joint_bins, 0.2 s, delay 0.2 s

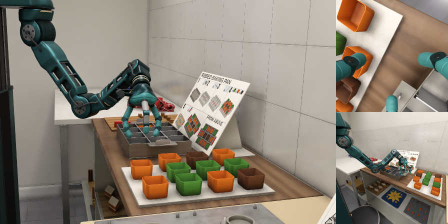R joints 24 32 99 -48 -87 -141, 496 -327 107, 5 -38 -93, -15 91 -38, 82, tips 0 -49 152, 43 25 153, -43 25 152. Torso joints 644. Base. Camera 498 -1560 424, 6 98 -20, 100 -6 2

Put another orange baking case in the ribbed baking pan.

147 146 93 140 148 128 141 128 128 128 128 128 128 128 128 128 128 128 128 128
